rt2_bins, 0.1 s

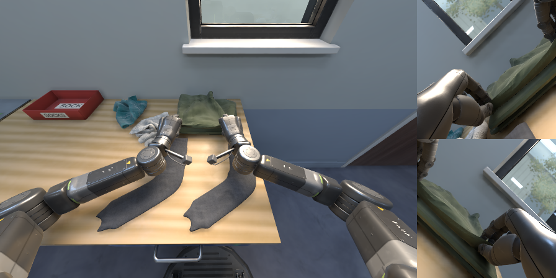R 603 -68 854, 76 6 -65, 62 23 75, 0, tips 16 42 124, 21 58 126, 3 56 126, -13 50 121, -27 52 109. L 602 121 853, 76 -5 -65, -62 22 -75, 0, tips 15 -46 122, 17 -59 127, 4 -56 124, -12 -51 122, -28 -53 109. Base. Head -1 39. Camera 158 -1 1265, 67 -1 -75, -1 -100 0

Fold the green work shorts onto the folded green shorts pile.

0 128 128 128 128 128 128 255 128 128 128 128 128 128 128 128 128 128 128 128 128 128 128 128 128 128 128 128 128 255 128 128 128 128 128 128 128 128 128 128 128 128 128 128 128 128 128 128 128 128
